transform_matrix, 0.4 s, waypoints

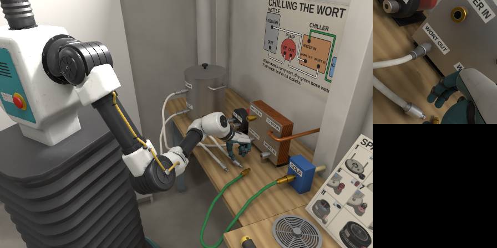R 414 -446 64, 1 -10 -100, 89 -45 5, 28, tips 15 25 124, 24 68 125, 6 68 125, -10 40 66, -21 39 60. Base. Camera -411 -723 726, 73 45 -51, 50 -87 -5
matrix: 0.449 0.893 0.011 0.414 0.890 -0.446 -0.097 -0.446 -0.082 0.053 -0.995 0.064; gripper: 0.028; thumb: 0.015 0.025 0.124; index: 0.024 0.068 0.125; middle: 0.006 0.068 0.125; ring: -0.010 0.040 0.066; little: -0.021 0.039 0.060
base: 0.000 0.000 0.000

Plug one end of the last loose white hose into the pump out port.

matrix: 0.330 0.944 0.020 0.426 0.940 -0.327 -0.094 -0.439 -0.082 0.050 -0.995 0.025; gripper: 0.027; thumb: 0.015 0.026 0.124; index: 0.024 0.068 0.126; middle: 0.006 0.067 0.125; little: -0.021 0.038 0.060
